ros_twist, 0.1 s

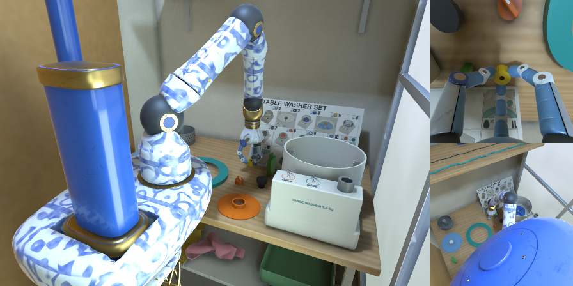R 477 -116 59, 4 -1 -100, 52 85 1, 22, tips 0 -19 146, 18 10 146, -15 8 146. Base. Camera -499 -418 569, 83 40 -39, 43 -90 0

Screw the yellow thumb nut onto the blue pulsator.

twist: {linear: {x: -0.044, y: -0.123, z: 0.237}, angular: {x: -0.32, y: -0.57, z: 0.39}}
gripper: {position: 0.007}
thumb: {thumb_x: 0.000, thumb_y: 0.000, thumb_z: 0.000}
index: {index_x: 0.000, index_y: 0.000, index_z: 0.000}
middle: {middle_x: 0.000, middle_y: 0.000, middle_z: 0.000}
cmd_vel: {linear: {x: 0.000, y: 0.000}, angular: {z: 0.00}}
